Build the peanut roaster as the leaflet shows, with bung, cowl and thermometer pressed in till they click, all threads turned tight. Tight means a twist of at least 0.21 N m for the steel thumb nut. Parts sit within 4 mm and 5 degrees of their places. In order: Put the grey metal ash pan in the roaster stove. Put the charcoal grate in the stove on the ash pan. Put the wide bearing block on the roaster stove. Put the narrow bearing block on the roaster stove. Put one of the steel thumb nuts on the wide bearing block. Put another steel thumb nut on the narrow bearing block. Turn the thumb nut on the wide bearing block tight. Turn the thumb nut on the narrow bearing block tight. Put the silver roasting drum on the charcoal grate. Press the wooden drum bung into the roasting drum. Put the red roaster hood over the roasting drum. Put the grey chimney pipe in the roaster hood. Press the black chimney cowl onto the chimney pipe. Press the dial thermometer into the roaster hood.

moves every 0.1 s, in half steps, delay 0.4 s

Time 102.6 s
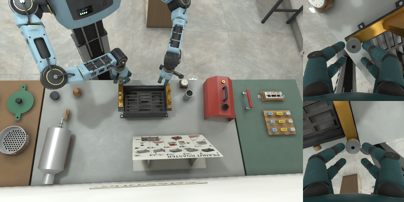C568 R479765384500600499402500522032t518476631i519524631m481524631r481476631e418688344 L543765385500600499454499411032t518524631i519476631m481476631r481524631e552693460

R514502489500626500500t500512494i500480491m500486493r500514493 L516500513500626500500t500486493i500524488m500516491r500485491
R513500484499634498500t500514494i500478490m500484492r500516492e487526513 L518498509500634500500i500522490e515474503
R508500481499634498500t500516494i500477490m500486493r500514493 L519496505500634500500t500483494i500525490m500512495r500488495e515474496
R503498479499636498500m500491496r500509496 L518496500500634500500m500509496r500490496e513476494
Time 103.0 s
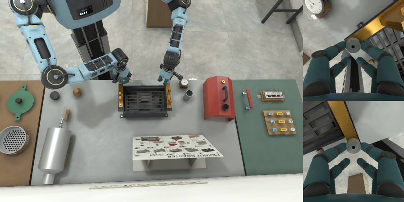C568 R481765384499600500411499546024t518480631i519520632m481515630r481485630e418690345 L544765386501600500432500427023t518519632i519480632m481487630r481513630e553692460

R499498480499636498500 L520498496500634500500
R493500479499636498500 L519498492500636500500
R489500480500634500500 L517496489500636500500
R486500483500634500500 L513498484500636500500
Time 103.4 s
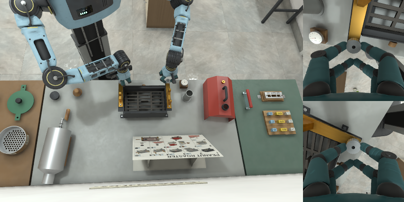C568 R483765381500600500473500596021t518481630i519519631m481506626r481494626e415695348 L547765387500600500400500499021t518519631i519481631m481495627r481506626e555687460

R483500486500634500500 L509498482497634500500
R480498488499636498500 L505498481497634500500e501488473
R478498492498636501500 L501498479500636500500e500486469
R476498496498636501500 L498498478500636500500
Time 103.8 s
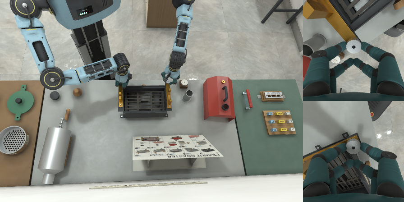C568 R482765377500600500553500585021t518481630i519519631m481506626r481494626e411701351 L551765386499600500432500573021t518519631i519482632m481494627r481506627e556685458

R476500502500634500500 L493498479500636500500
R477500506499634498500 L488496482499634498500
R478500511499634498500 L484496484499634498500
R480498514500636500500e481532547 L481498487499636498500
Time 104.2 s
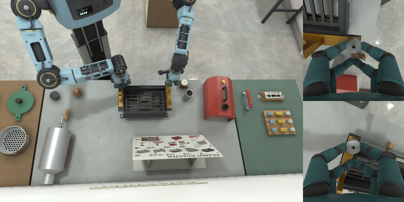C568 R479765375500600500598500518021t518481630i519519631m481506626r481494626e405707355 L552766382499600500508500600021t518519631i519482632m481494627r481506627e556683454

R484498518500636500500 L480498491500636500500
R488500520500632500500 L478498495500632500500e500488482
R491500520500622500500 L479498499500622500500
R494500518498604501500 L480498501499604498500
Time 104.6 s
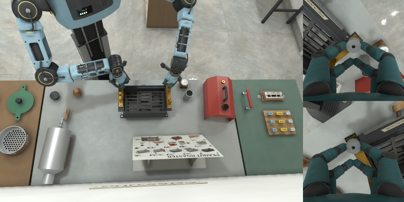C568 R476765376500600500580499440021t518481630i519519631m481506626r481494626e400713363 L550765379499600500579501561021t518519631i519481632m481494627r481506627e556683450

R497498513498566501500 L487498503499566498500t500484494i500525488m500510495
R498498507 L493498501500532500500
R497498503500508500500
hold
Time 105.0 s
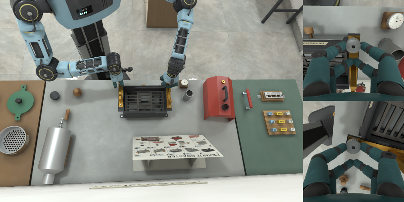C568 R474765379500600500514500401021t518481630i519519631m481506626r481494626e398719373 L547765378499600501599501487021t518518631i519481632m481494627r481506627e556681448

hold
Rt500510497i500483493m500494497r500506497 Lt500489496i500519493m500507497r500493497
R497500500500496500500t500503499i500495498m500498499r500502499 L498496501499496498500t500497499i500506498m500502499r500498499
R497500500500486500500t500499500i500501500m500501500r500499500 L500496500499486498500t500501500i500499500m500499500r500501500
